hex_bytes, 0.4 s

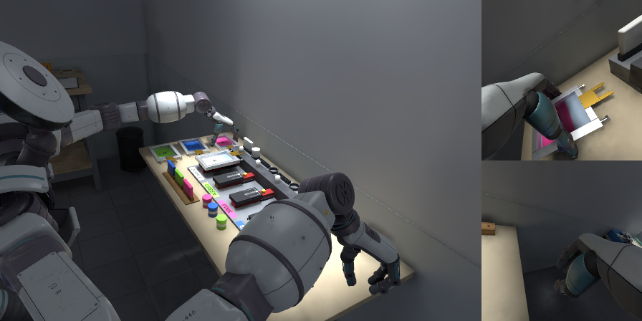R 298 580 546, 0 100 0, 97 0 -23, 26, tips 21 35 153, 34 81 154, 9 81 154. L -57 737 1617, 1 100 1, -87 1 -49, 116, tips 21 12 152, 30 -124 155, 6 -124 155. Base. Camera 1616, 2 46 89, 100 -4 0

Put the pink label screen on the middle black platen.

800800800800800800C7E8008008008008008008008008008198006438157F772927E7FF7E980280081D7F7800810804800800800
